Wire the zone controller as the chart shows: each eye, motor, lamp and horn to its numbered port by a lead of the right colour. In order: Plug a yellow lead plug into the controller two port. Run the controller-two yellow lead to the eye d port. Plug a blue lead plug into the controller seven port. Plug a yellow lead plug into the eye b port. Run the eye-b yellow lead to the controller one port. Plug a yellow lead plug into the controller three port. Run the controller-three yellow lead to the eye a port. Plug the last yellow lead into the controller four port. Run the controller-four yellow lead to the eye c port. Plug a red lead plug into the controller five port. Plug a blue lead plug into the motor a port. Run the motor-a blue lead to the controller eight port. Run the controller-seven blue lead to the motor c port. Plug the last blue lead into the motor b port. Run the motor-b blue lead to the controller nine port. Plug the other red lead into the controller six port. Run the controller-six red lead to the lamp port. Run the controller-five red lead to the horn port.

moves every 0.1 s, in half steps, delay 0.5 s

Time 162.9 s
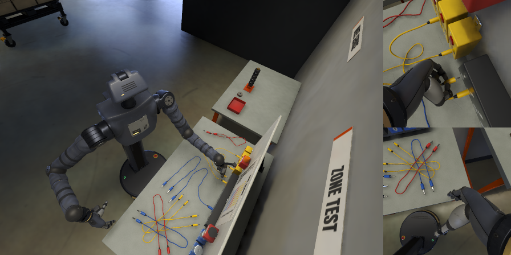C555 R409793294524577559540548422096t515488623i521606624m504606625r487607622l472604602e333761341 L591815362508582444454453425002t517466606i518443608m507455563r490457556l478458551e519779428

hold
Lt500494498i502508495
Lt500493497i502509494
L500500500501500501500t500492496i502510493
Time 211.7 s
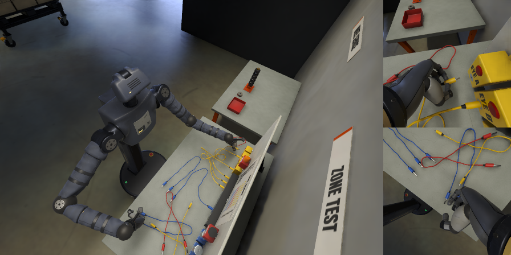C555 R445792295455564562571568482013t517527606i517567608m507544574r490541566l478539559e374736294 L622816422533587462464475410001t517466607i519444608m507455563r490457556l478458551e524772452

L520496490500512500500
L513498491500506500500
L508498495
L504498495
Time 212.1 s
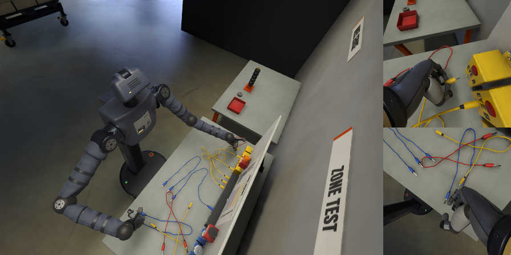C555 R445792295455564562571568482013t517527606i517567608m507544574r490541566l478539559e374736294 L624816421529587460458475413001t517466607i519444608m507455563r490457556l478458551e526770452

hold
hold
hold
hold
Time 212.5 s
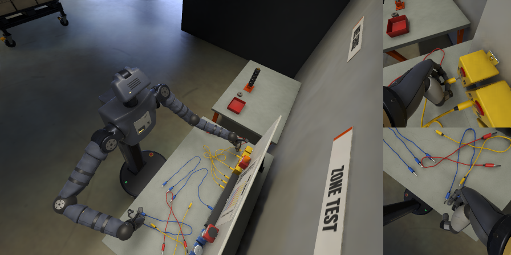C555 R445792295455564562571568482013t517527606i517567608m507544574r490541566l478539559e374736294 L629815418525587458449475418001t517466607i519444608m507455563r490457556l478458551e529766451

hold
hold
L503500498t500492496i502510495
L505500497501500502500t500491496
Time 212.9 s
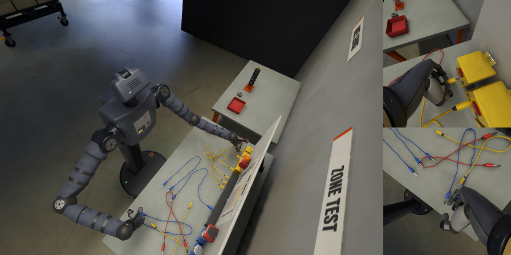C555 R445792295455564562571568482013t517527606i517567608m507544574r490541566l478539559e374736294 L629815418525587458449475417001t517466607i518444608m507455563r490457556l478458551e530765450

L509498492t500490495i502511494
L513498487501500502500t502488494i503513492
L515496483t502487493i503514491
L514498484t503485492i504516490
L515496483t503484491i504518488
R501500497 L515496483t504482490i504519486
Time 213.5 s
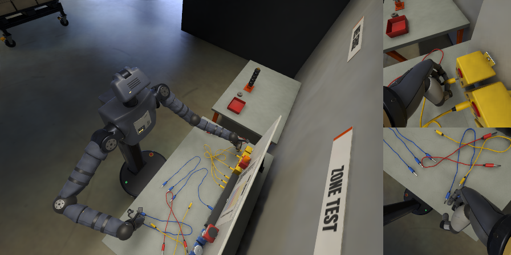C555 R445792295455564562571568482013t517527606i517567608m507544574r490541566l478539559e374736294 L630815418524588459450475417001t516466606i519444609m507455563r490457556l478458551e530764449

hold
L510498486
Li504519487
R502502499
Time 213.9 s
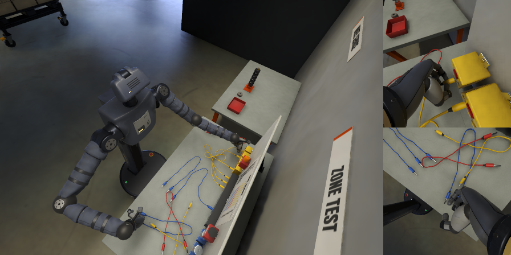C555 R444792295455564562571568482013t517527606i517567608m507544574r490541566l478539559e374736294 L631815416523588459451475417001t515465606i518444609m507455563r490457556l478458551e533761446

hold
L505498490
L499498498
L493500504
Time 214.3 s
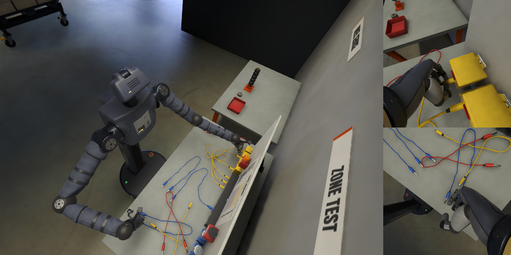C555 R444792295455564562571568482013t517527606i517567608m507544574r490541566l478539559e374736294 L632815416524588459451475417000t514465606i519444609m507455563r490457556l478458551e534759445

L493500504
R500500500
hold
hold
R509500499500504496500 Lt502489494i502513492
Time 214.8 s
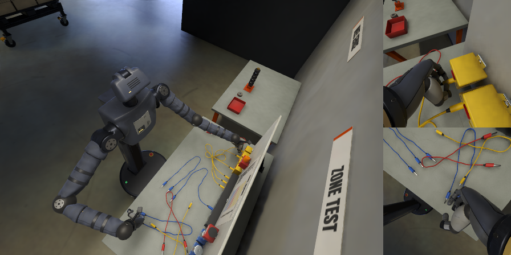C555 R444792295455564562571568482013t517527606i517567608m507544574r490541566l478539559e374736294 L632815416524588459450475417000t515465606i518444609m507455563r490457556l478458551e533760446

R519500497496508491500 Lt500498499i500503499
R534502494492516484500 Lt499501500i499499500
R549504495488522474500 L500498500t499503500i498498499
R564506492485528469500 Lt499504501i499497499
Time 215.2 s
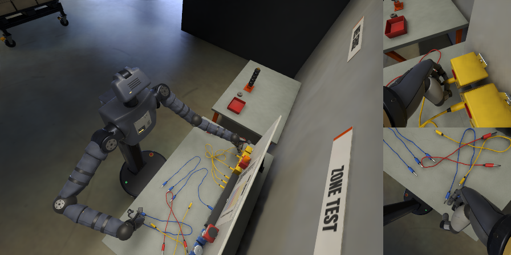C555 R445792295455564562571568481013t517527606i517567608m507544574r490541566l478539559e374736294 L632815416524588459450475417000t516465606i519444609m507455563r490457556l478458551e533761447

R573506491479532468500 Lt500506500i499492499m500500502r500501501l500501501
R580506491476534466500 L499494506t501507500i499489499m500501506r500501502l500500503
R581508493474534467500 L498486508t501503499i499493499r500502506l500501504
R578508492472534468500 L493474514m500500506r500501504l501503504
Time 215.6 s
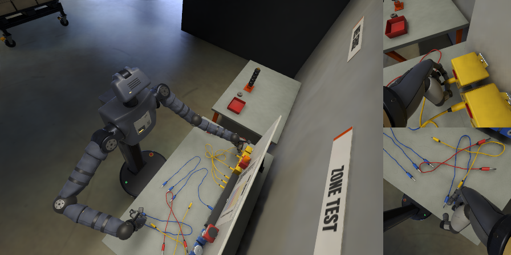C555 R449793294463569562574563475013t517527606i517567608m507544574r490541566l478539559e374737294 L631815416524588459450475417002t516466607i519443610m507455563r490457556l478458551e532761447

R577506493472532471500 L486462519t501499500i500501500m499500506r500501507l501502505
R569506493474528474500 L473456525498506501500i500501500r500501505l500500503
R561504494475524480500 L461456528497514502500l500500503e478532557
R543502496481518486500 L445462533497522502500m500500501e467538574
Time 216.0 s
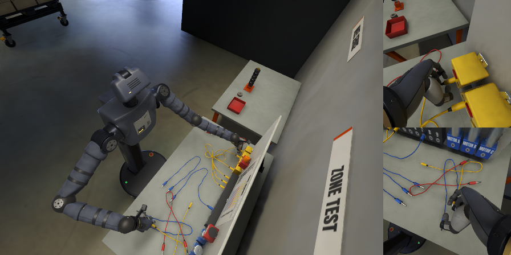C555 R466795292493582556578540451013t517527606i517567608m507544574r490541566l478539559e372738296 L631814416524588459450475417012t516472607i518435608m507456565r490458557l478459552e532762447

R528500499486512490500 L430466536496530500500m500500501r500500501
R512502500 L418472536494536502500
L413476535493540504500
R499500498500502500500 L411484536493542504500
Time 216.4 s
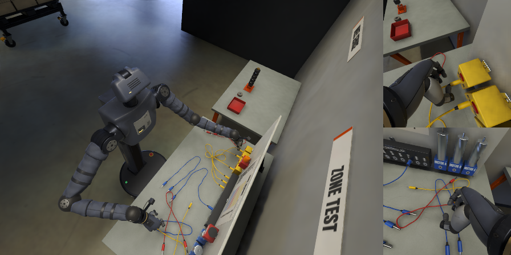C555 R483796289522590538570513429013t517527606i517567608m507544574r490541566l478539559e374747298 L628807420523588458449474418014t517473606i517433608m506456573r490460564l478461558e530766453

L410488537493542504500
L410494537494542506500
L410496537494542506500
L410498537494544506500
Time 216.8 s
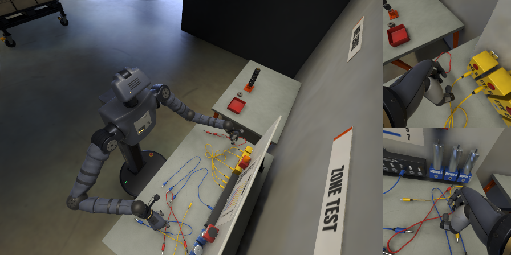C555 R490797288532591526563500423013t517527606i517567608m507544574r490541566l478539559e378755301 L614799427514587452434472430013t517473606i517433608m506457574r490460566l478461559e521774469

R500500500 L410498537495544508500
L411496536495542508500
L413494535495540508500
L415492534495540508500
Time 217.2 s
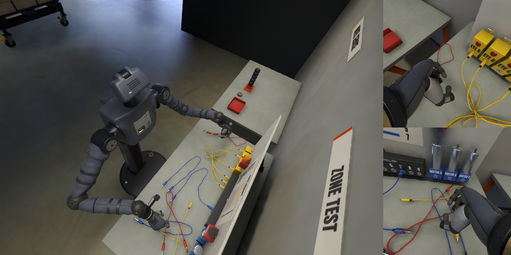C555 R490797288532591526563500422013t517527606i517567608m507544574r490541566l478539559e378755302 L594797435496585447417467454013t517473606i517433608m506457574r490460566l478461559e509778486

L417492534497540507500
L427492531497536507500
L438492526497530507500
L454494518499522506500
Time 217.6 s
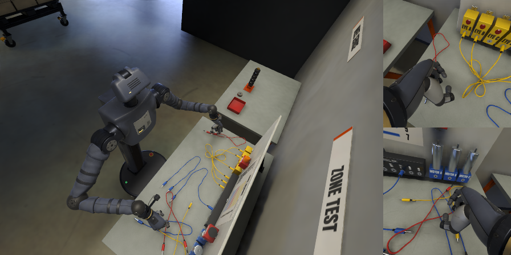C555 R490797288532591526563500422013t517527606i517567608m507544574r490541566l478539559e378755302 L574796442476583449409463482013t517473606i517433608m506457574r490460566l478461559e497778500

L472496511499514503500
L487498506
hold
hold
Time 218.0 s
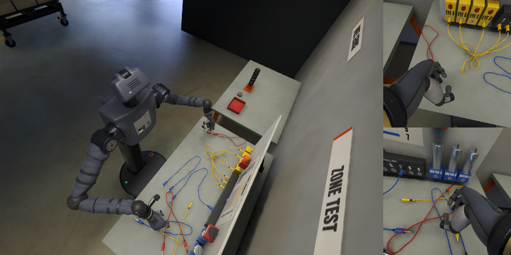C555 R490797288532591526563500422013t517527606i517567608m507544574r490541566l478539559e378755302 L556794450460580456409459508013t517473606i517433608m506457574r490460566l478461559e487775509

hold
B500500504
B500500517
R501500502 B500500536
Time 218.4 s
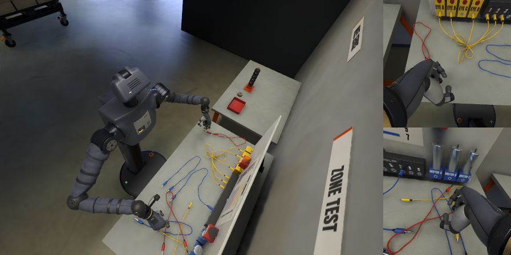C555 R490797288532591526563500422013t517527606i517567608m507544574r490541566l478539559e378755302 L549793453453579461412457519013t517473606i517433608m506457574r490460566l478461559e484774512

L499500503 B500500553
R504498502 L500502504 B500500561
R504498503 B500500562
B500500556
B500500543
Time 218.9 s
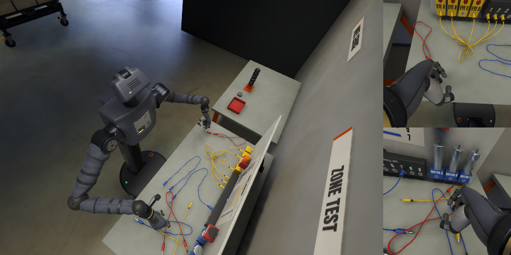C555 R492797289531591526564500423013t517527606i517567608m507544574r490541566l478539559e380755301 L548793455454579460411457517013t517473606i517433608m506457574r490460566l478461559e482774513

B500500525
R497502497
L501498496
R497500497
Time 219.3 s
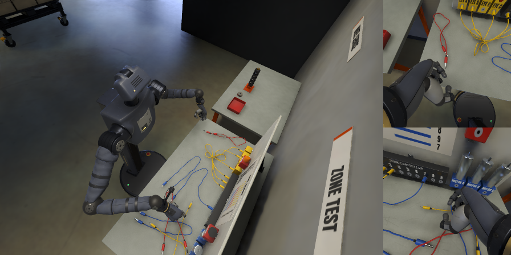C555 R514797303526591531576500435013t517527606i517567608m507544574r490541566l478539559e401755295 L541793476461579453410457502013t517473606i517433608m506457574r490460566l478461559e466774522

hold
hold
hold
R499510498
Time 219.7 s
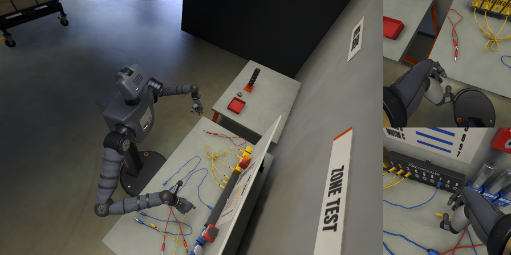C555 R524797312524591533581500442013t517527606i517567608m507544574r490541566l478539559e413755294 L536793486466579449410457494013t517473606i517433608m506457574r490460566l478461559e457774525

R501522496
R503538495
R503552495
R503564495
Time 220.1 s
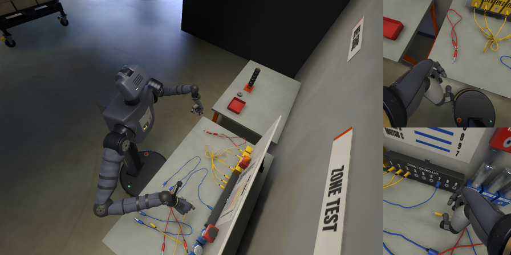C555 R523797311524591533581500442013t517527606i517567608m507544574r490541566l478539559e412755294 L536793485465579449410457494013t517473606i517433608m506457574r490460566l478461559e458774525

R502564493
R503554495
R503540497
R502524499
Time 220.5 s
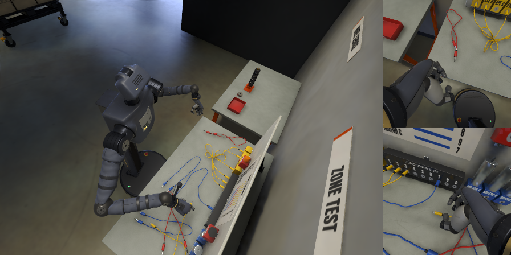C555 R523801310524591533581500442013t517527606i517567608m507544574r490541566l478539559e412757295 L536793485465579449410457494013t517473606i517433608m506457574r490460566l478461559e458774525

R500510500
R500504500
hold
hold
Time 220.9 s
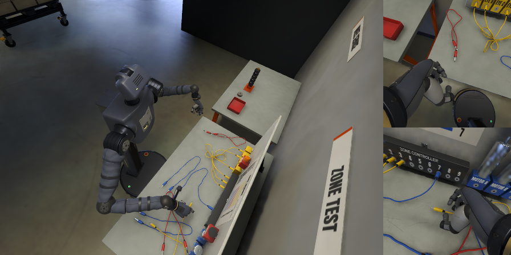C555 R524814309524591533581500442013t517527606i517567608m507544574r490541566l478539559e412762299 L536793485465579449410457494013t517473606i517433608m506457574r490460566l478461559e458774525

hold
R507506502498498501500
R514516504498492501500
R523528507500488500500
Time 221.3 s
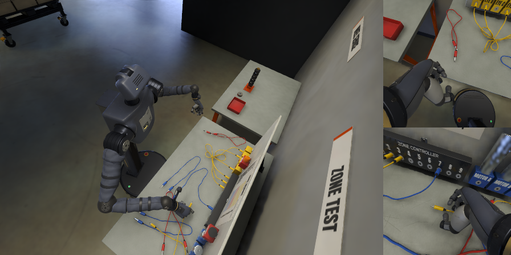C555 R524818309524591533581500442013t517527606i517567608m507544574r490541566l478539559e413763300 L536793485465579449410457494013t517473606i517433608m506457574r490460566l478461559e458774525

R527534506500486500500
R521534506500490500500
R509532503
R501526502
R498518501
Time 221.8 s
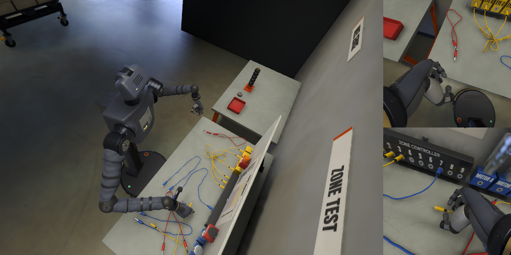C555 R526819309523592533583500444013t517527606i517567608m507544574r490541566l478539559e415764300 L536793485465579449410457494013t517473606i517433608m506457574r490460566l478461559e458774525

hold
hold
Rt500501500
hold
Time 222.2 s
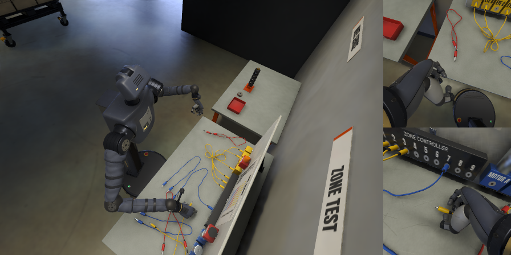C555 R530826310520592535586500450013t517527606i517567608m507544574r490541566l478539559e420766302 L536793485465579449410457494013t517473606i517433608m506457574r490460566l478461559e458774525

Rt500504500i500496500
Rt500505500i500495500
hold
Ri501495500
Ri501495500
